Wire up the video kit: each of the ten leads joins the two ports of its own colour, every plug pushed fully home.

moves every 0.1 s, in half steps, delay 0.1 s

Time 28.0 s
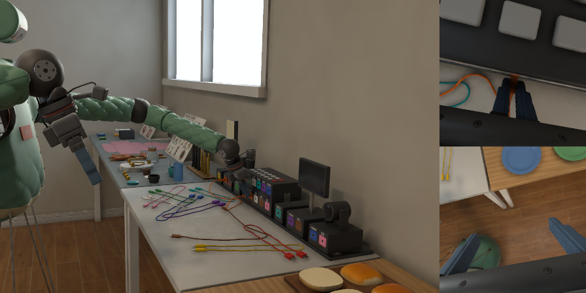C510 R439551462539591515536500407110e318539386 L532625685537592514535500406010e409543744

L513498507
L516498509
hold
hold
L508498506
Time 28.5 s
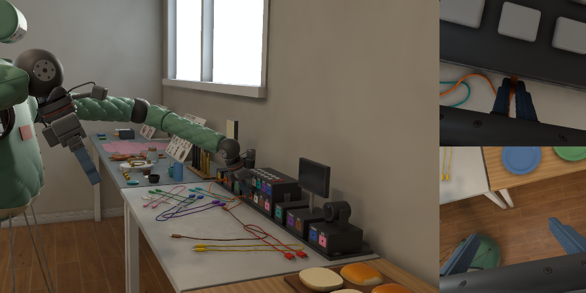C510 R439551462540591515536500407110e318539386 L533625685536592514535500406010e410544744

L502498504
L499498502
L497498500
L497498500500500497500
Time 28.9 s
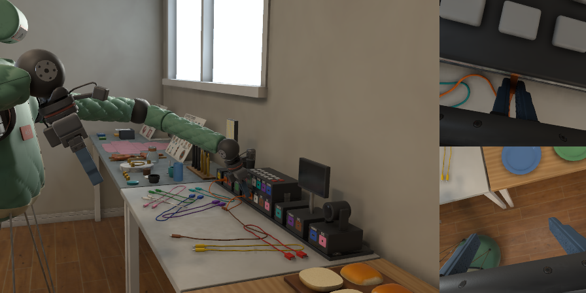C510 R439551462539591515536500407110e318539386 L533625685538591514535500406010e409544744

hold
hold
hold
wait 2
L497498500500500500516
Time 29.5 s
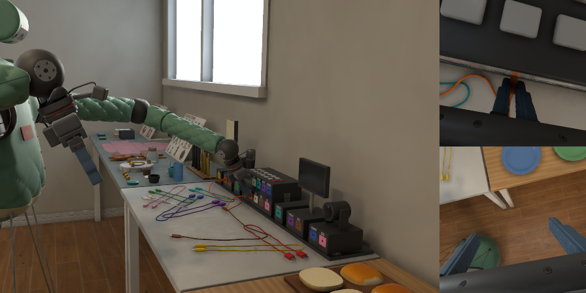C510 R439551462539591515536500407110e318539386 L533625685539591514535500406010e409544745

hold
hold
hold
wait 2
L493490500
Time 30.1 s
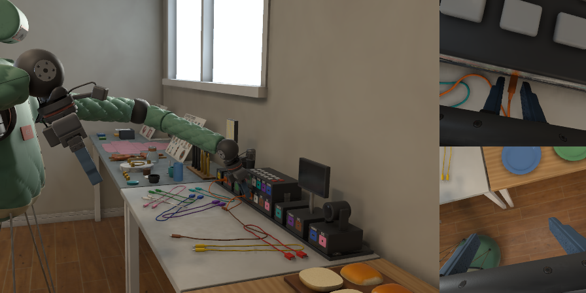C510 R439551462539591515536500407110e318539386 L532625685539591515535500406026e409544745

L485476497
L472460487500508500500
L458448472500522500500e480474518
L449452458500540500500e476474520
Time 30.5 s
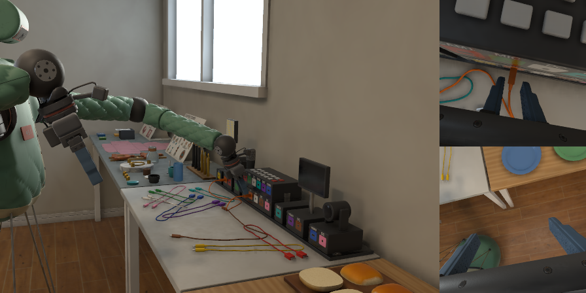C510 R439551462539591515536500407110e318539386 L529619683539591513531500405026e407542746

L449470444500562500500e473484520
L452492436500576500500e475498517
L455498433500582500500e482504512
L455500433500582500500e491502506
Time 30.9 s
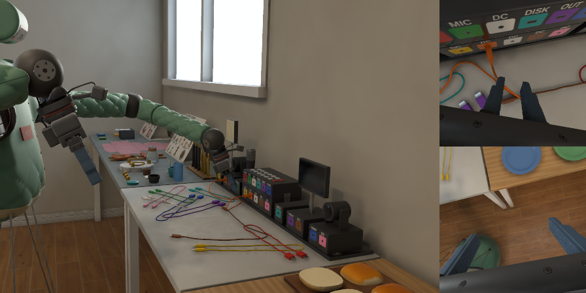C510 R439551462539591515536500407110e318539386 L518614670541591495486501401026e400538751

L454500434498582499500e495498504
L454500434497580500500
L454496434500580500500
L454498434500582500500
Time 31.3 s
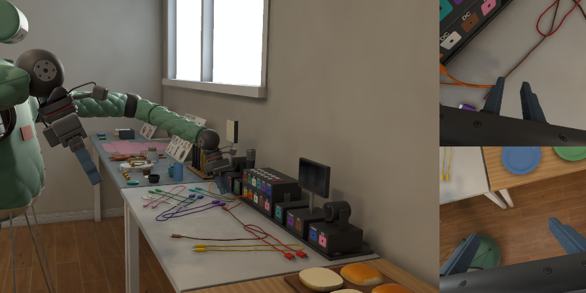C510 R439551462539591515536500407110e318539386 L510615658533591474438500421026e398538753

L454500434500582500500
L454500434500582500500e535512476
L454498434500582500500e540510472
L454496437500580500500e547510465
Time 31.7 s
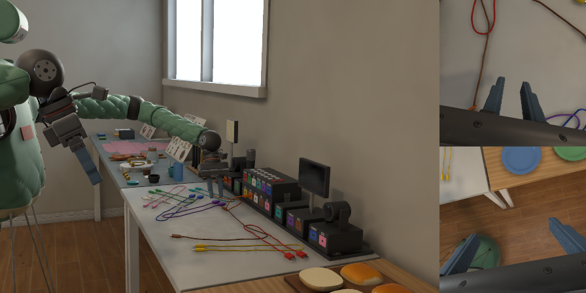C510 R439551462539591515536500407110e318539386 L500615642510591460403501477026e402540750

L452498436499582502500e551516460
L452498436500582500500e554518455
L452500436500580500500e559516449
L452500436500582500500e563510444
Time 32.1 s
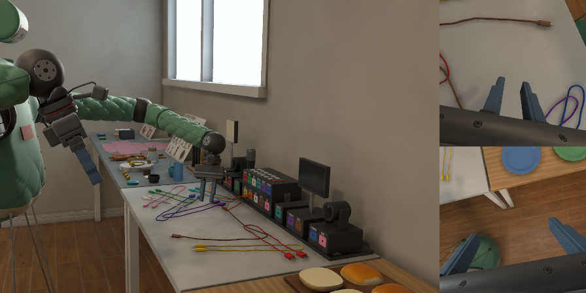C510 R439551462539591515536500407110e318539386 L490615628486591461406501535026e412542742

L454498437500582500500e563508440
L452498436500582500500e565508434
L453498439500578500500e565500431
L453498439500580500500e566498426
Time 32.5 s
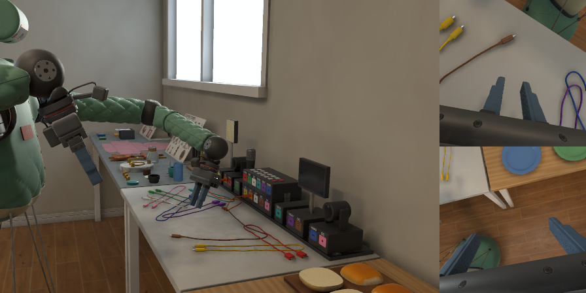C510 R439551462539591515536500407110e318539386 L480615615466591476442500582026e424544731

L456498438500582500500e565500421
L457504440500578500500e562508414
L458514442500574500500e558508413
L466528458500556500500
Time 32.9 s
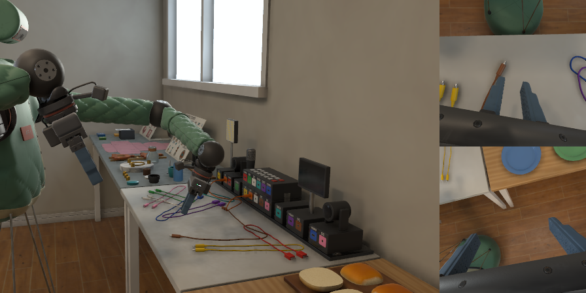C510 R439551462539591515536500407110e318539386 L471616601458591498497500600026e437543715

L481534479500530500500
L494528498
L498514503
hold
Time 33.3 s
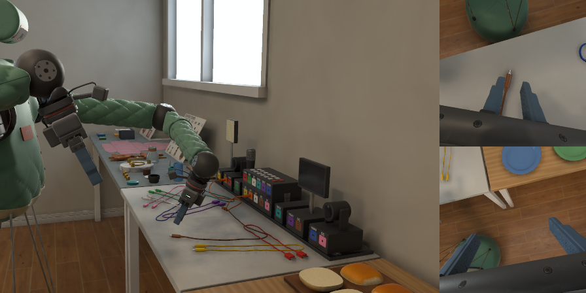C510 R439551462539591515536500407110e318539386 L468622597459591507517500599026e442546707

hold
hold
hold
L497512498500502500500
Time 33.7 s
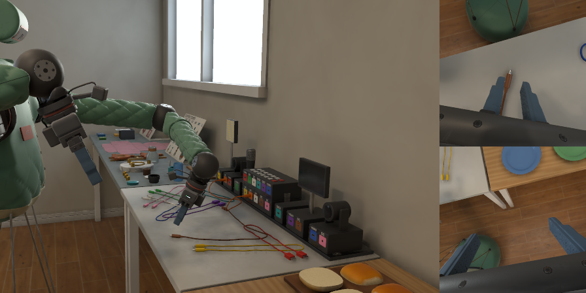C510 R439551462539591515536500407110e318539386 L468623597459591507516500599026e442547707

L495528496
L494540495
L495542496500502500500e507524480
L495536496e506516485
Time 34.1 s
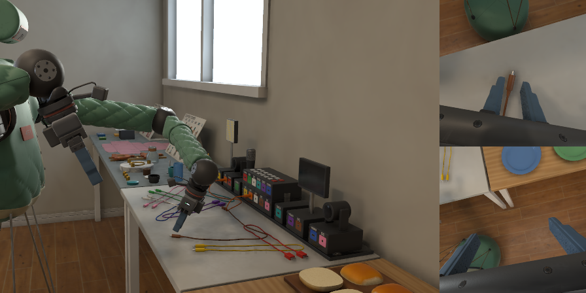C510 R439551462539591515536500407110e318539386 L468628596459591507517500598026e442550706

L497528500
L499512502
hold
L497498500
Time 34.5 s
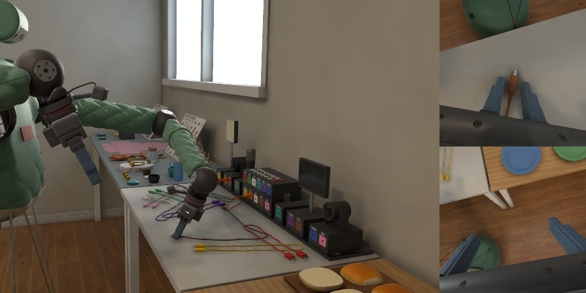C510 R439551462539591515536500407110e318539386 L467635596459591508518500598026e442553704

L497498500500500500474
hold
hold
hold
hold
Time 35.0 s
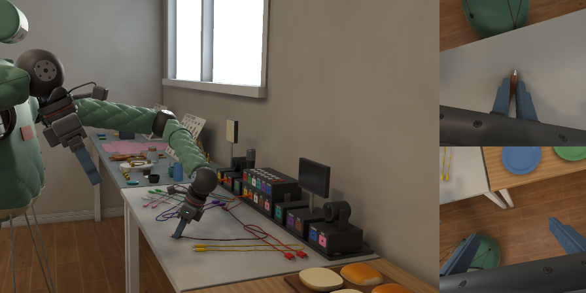C510 R439551462539591515536500407110e318539386 L467635596458591508518500598011e443553704

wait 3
L499478502
L500460503500496500500
L512440501500482500500
L526434499500462500500e497478510
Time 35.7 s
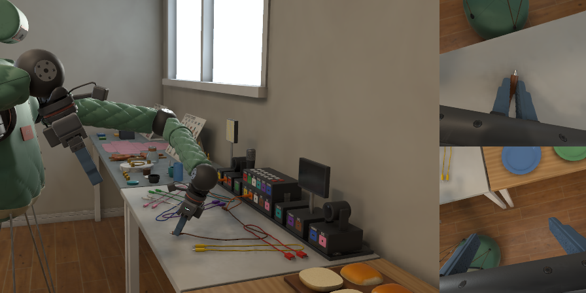C510 R439551462539591515536500407110e318539386 L468631596458591507517500599010e442551705

L544448497498442499500e493482517
L557468497498426499500e488498521
L561486497500418500500e486510519
L561488497500418500500e486508519
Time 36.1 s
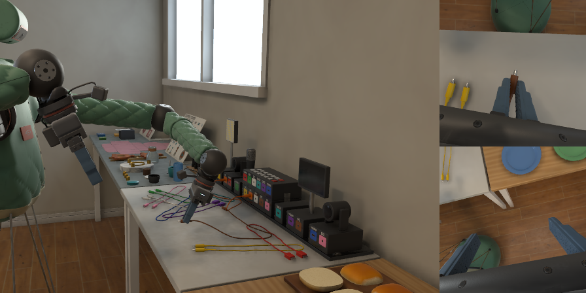C510 R439551462539591515536500407110e318539386 L476621595459591491478500598010e440547710

L562488496498418499500e487506518
L562488496498418499500e488504516
L562488496500418500500e491500513
L564488497500416500500e493496510
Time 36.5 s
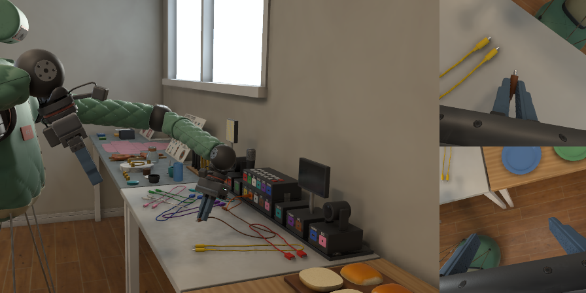C510 R439551462539591515536500407110e318539386 L490619594471591469427500568010e437548715

L564490497501416498500e498490506
L563492499501418498500e502488501
L562492496498418499500e505486496
L564490497498418499500
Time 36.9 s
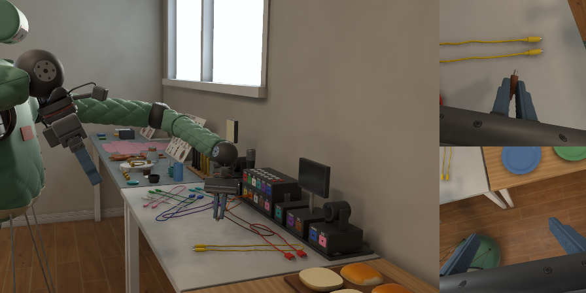C510 R439551462539591515536500407110e318540386 L504618593494591459401500514010e435546717

L561494497500418500500
L563494499501416498500
L564496500501416498500e528484461
L564498500500416500500e531488453
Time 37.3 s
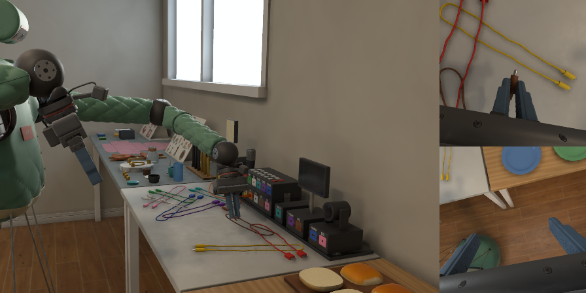C510 R439551462539591515536500407110e318539386 L518617592519591462410500456010e437541715

L561496497500418500500e534494446
L562498500500416500500e537500438
L562498500500416500500e538502434
L560498499500418500500e541508423
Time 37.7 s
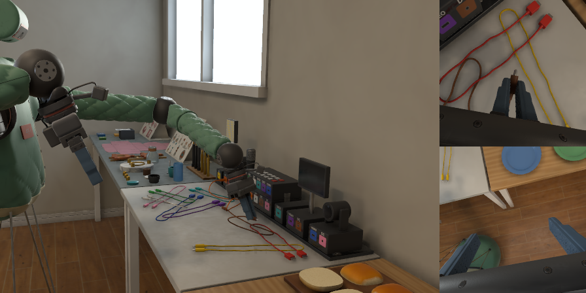C510 R439551462539591515536500407110e318538386 L532617591536591480452500412010e443539706

L560498499501418498500e541512416
L560502502501420498500e540514410
Re508494499 L561516505500430500500e536522410
L559528508500446500500e528530417
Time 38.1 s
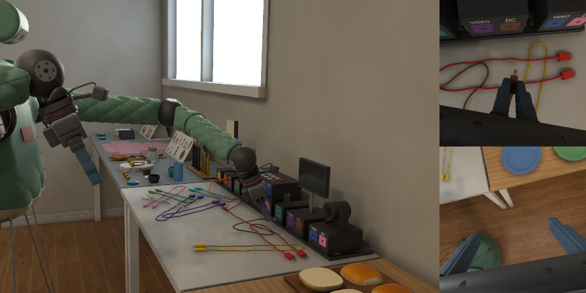C510 R439551462539591515535500407110e318540386 L545618591542591504510500401010e451540690

L546532511500468500500e519530437
L531530512
L515514511
hold
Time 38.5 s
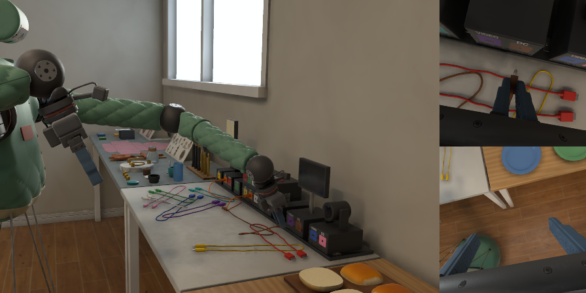C510 R439551462539591515536500407110e318539386 L556624593539591515535500406010e455545680

L499496502
hold
hold
hold
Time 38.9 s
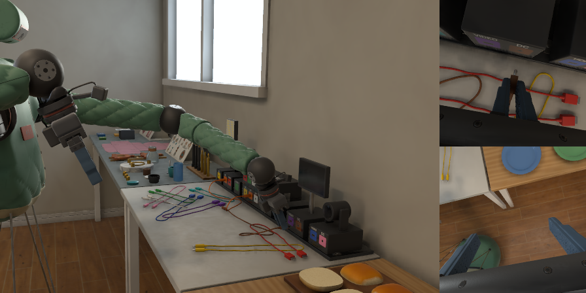C510 R439551462539591515536500407110e318539386 L556625593539591514535500406010e455545679

L513496507500498500500
L526496512
L531496512
L528496513
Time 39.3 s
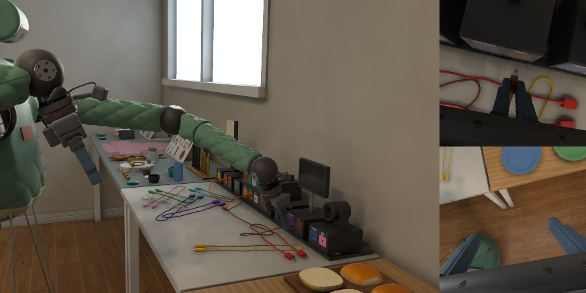C510 R439551462539591515536500407110e318539386 L560625594538591515536500407010e455546678

L523496512
L517496510
L514498508
L517496510500500497500e505504479
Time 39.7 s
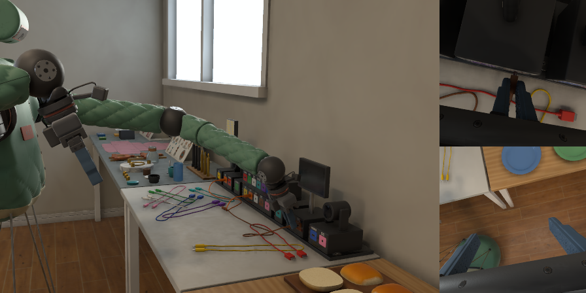C510 R439551462539591515536500407110e318539386 L565625596538591515536500407010e456547676

L516496509e506500482
hold
hold
hold
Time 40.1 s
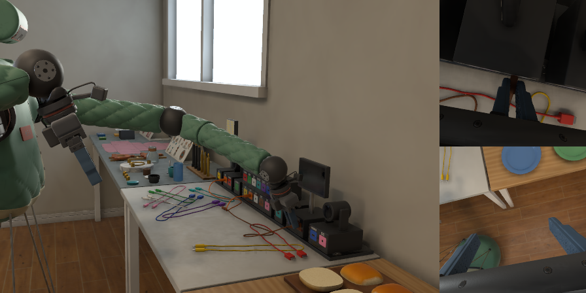C510 R439551462539591515536500407110e318539386 L566625597537592515536500407010e456546674

L513496507
L514496508
hold
hold
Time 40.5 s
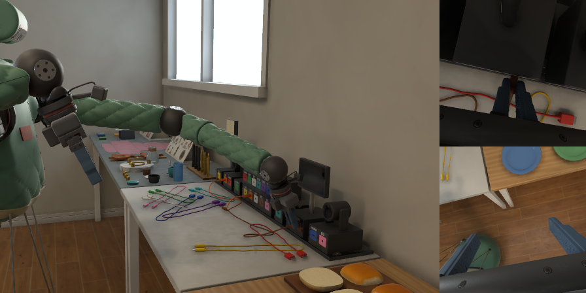C510 R439551462540591515536500407110e319539386 L566625597537592515536500407010e456546674

L508496506
L502496504
L499496502
L497496500
